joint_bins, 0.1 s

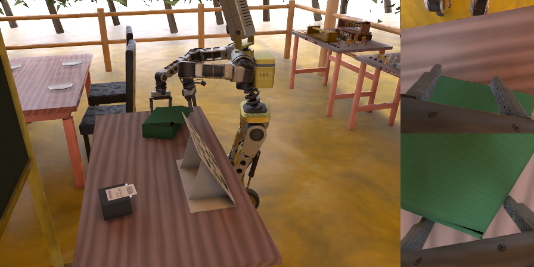R joints 82 16 -101 65 93 -66 107, 540 -49 70, 5 16 -99, 84 53 12, 110. L joints 100 23 -111 112 101 -73 77, 329 55 136, -15 3 -99, 14 99 1, 80. Torso joints 461. Base. Camera 160 1927 906, 6 -89 -45, -100 -6 -2

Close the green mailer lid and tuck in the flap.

128 128 128 128 128 128 128 255 125 127 122 133 110 135 140 185 128 128 128 128
